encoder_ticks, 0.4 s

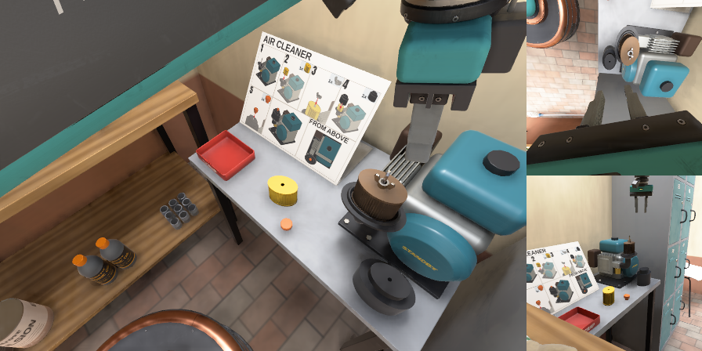R joints 20 -3 83 -10 94 60, 579 -230 1158, 3 -20 -98, 99 16 0, 35. Camera 336 -225 1363, 44 40 -80, 59 -81 -8
2274,2008,2994,1930,3121,2725,35

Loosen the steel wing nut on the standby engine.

2278,2066,3034,2032,3086,2919,35
